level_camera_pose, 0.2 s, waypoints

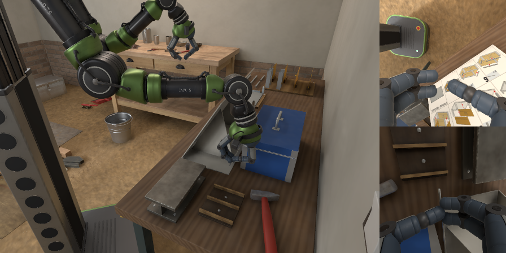R 122 453 575, -25 96 11, -86 -27 43, 0, tips 0 -6 127, 12 5 130, -12 5 130. L -35 238 981, -8 100 -2, 94 9 32, 12, tips 0 15 129, 12 -14 131, -12 -14 131. Base. Camera 551, -1 50 87, 100 2 0
R530613394475596511414473543000t500500500i500500500m500500500 L491560495492600498594509532012t500500500i500500500m500500500 B500500500

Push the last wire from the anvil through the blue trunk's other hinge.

R531613396475596511414472543000t500510494i500491494m500491494 L491560495492600498594509532013
